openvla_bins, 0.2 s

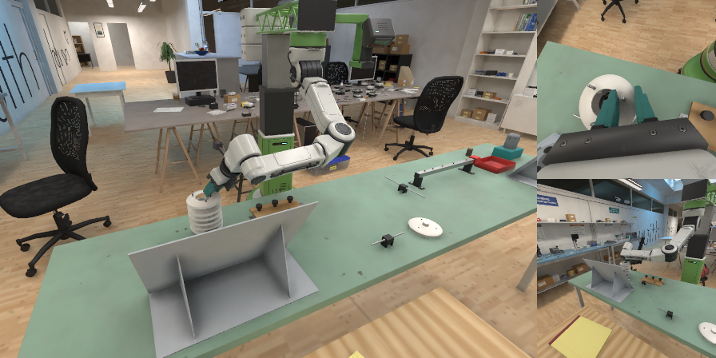R -190 37 923, -55 53 64, 58 -31 75, 29. Base. Camera 616, 0 -89 -45

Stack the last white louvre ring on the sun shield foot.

128 134 131 128 128 128 1 128 128 128
